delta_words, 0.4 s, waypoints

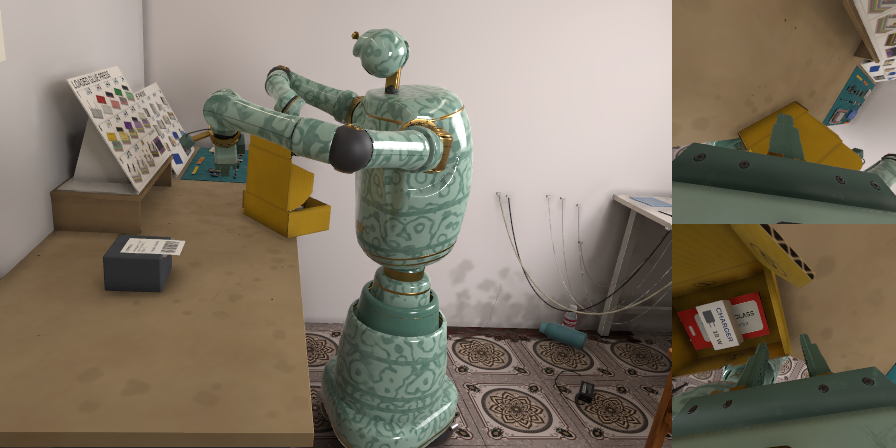R -135 427 1589, -10 99 -9, -65 0 76, 44. L -238 346 1300, -9 79 60, -22 -61 76, 0. Base. Camera 528, 3 33 94, 100 -9 0

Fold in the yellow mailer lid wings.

R down 42 near 3 tipaway 0 L up 1 tipaway 0 B500500500
